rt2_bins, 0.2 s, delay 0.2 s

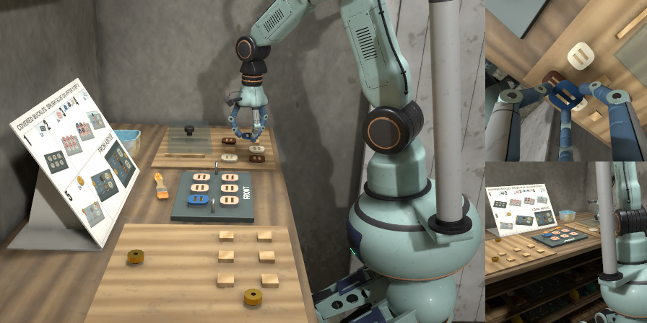R 302 -237 89, 0 -1 -100, 25 -97 1, 47, tips 0 -32 146, 27 16 146, -27 15 146. Base. Camera 361 1170 539, -3 -93 -36, -100 2 3

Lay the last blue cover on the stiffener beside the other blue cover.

0 135 165 128 128 128 128 197 128 128 128 128 128 128 128 128 128 128 128 128
